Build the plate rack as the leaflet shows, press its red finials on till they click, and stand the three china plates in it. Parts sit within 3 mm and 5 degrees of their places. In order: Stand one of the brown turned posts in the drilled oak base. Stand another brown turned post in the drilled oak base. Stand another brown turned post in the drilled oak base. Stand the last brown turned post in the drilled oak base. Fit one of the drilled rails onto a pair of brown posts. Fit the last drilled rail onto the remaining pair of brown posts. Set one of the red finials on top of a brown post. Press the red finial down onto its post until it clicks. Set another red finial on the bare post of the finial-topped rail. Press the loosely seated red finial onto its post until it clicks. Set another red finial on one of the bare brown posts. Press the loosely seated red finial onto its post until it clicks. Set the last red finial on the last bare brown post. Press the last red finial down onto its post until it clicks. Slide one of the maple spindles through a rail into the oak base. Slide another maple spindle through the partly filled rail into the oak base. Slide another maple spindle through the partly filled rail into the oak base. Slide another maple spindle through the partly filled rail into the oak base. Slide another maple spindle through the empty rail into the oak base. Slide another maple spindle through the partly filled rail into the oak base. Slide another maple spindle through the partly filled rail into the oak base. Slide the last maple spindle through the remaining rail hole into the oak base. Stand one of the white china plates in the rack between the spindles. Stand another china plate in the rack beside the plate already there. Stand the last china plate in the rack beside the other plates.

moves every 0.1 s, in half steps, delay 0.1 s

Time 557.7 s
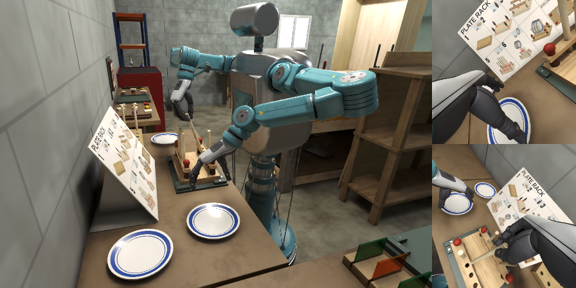C523 R474567474531595506432526432003t516538624i524556625m506555625e456521559 L497601416500600500595500532096t515512623i521394624m504394625e585529400

hold
R508500503
R528502511499500504500
R535504513
R518506507500500503500
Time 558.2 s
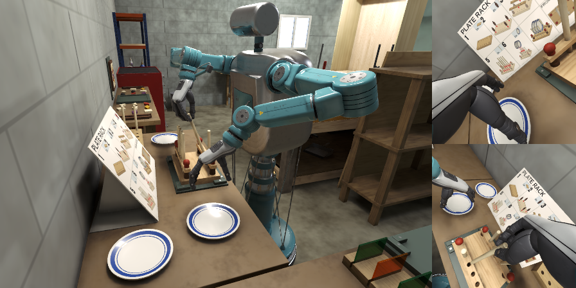C523 R478568475529596505431525432003t516538624i524556625m506555625e456521560 L497602416500600500595500532096t515512623i521394624m504394625e585529400

R504506501
R499506499
R497504500
R494502500
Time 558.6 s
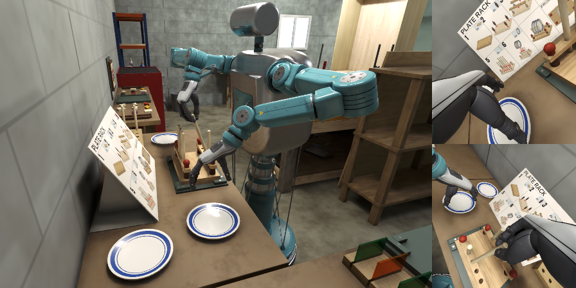C523 R479569476529596505431524432003t516538624i524556625m506555625e456521560 L497602416500600500595500532096t515512623i521394624m504394625e585529400

R493502499
R492502497
R500500500500500506500
R521496504497500517500
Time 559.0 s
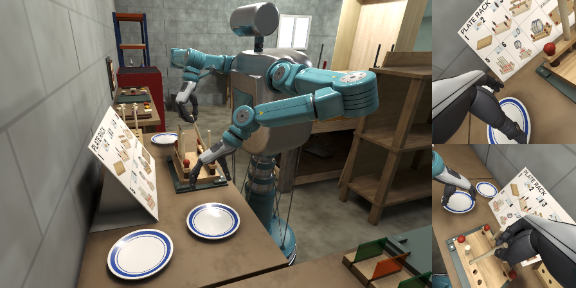C523 R477569476528596505431524432003t516538624i524556625m506555625e456521559 L497601416500600500595500532096t515512623i521394624m504394625e585529400

R538492507494500525500
R545494509494500528500
R544496507496500527500
R540500506497500523500
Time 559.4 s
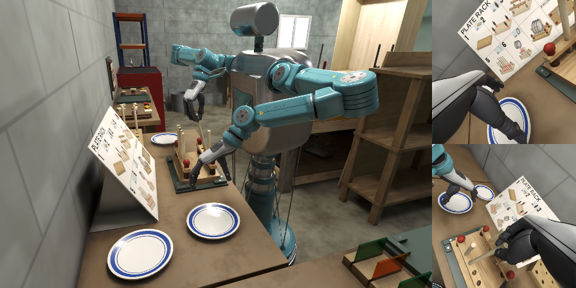C523 R485568477510599501428509431003t516538624i524556625m506555625e459516555 L497601416500600500595500532096t515512623i521394624m504394625e585529400

R530500504497500517500e517478477
R514500503e511482489
R504500501t500508498i498494498e503496497
hold
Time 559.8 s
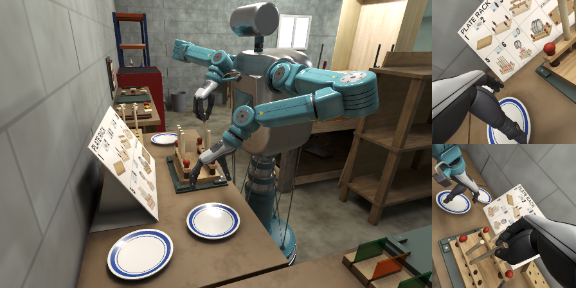C523 R489568478500600500427500431003t516538624i524556625m506555625e461513552 L497601416500600500595500532096t515512623i521394624m504394625e585529400

hold
R501502501501500501500
R507504501500500503500
R510504501499500504500
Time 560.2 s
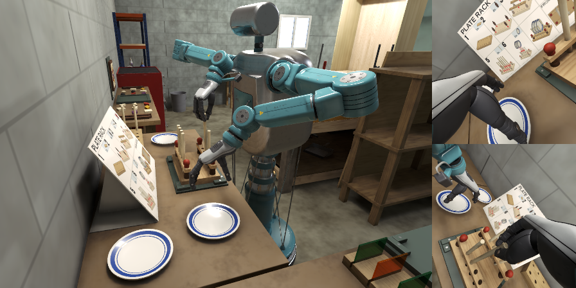C523 R490569478500600500427500431003t515537624i524556625m506554625e462513552 L497602416500600500595500532096t515512623i521394624m504394625e585529400

R507506501499500504500
R503508500
R501510499
R500512500
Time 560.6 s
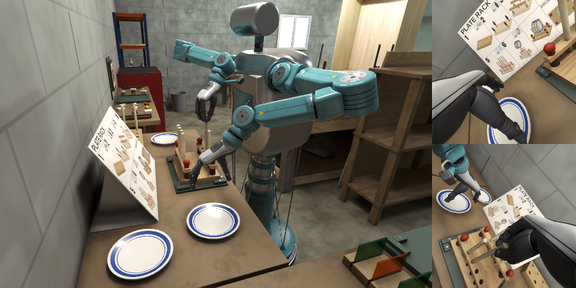C523 R491570478498600499427498431003t515537624i524556625m506554625e462513551 L497601416500600500595500532096t515512623i521394624m504394625e585529400

R500512500
R500512500
R500512500
R500512500
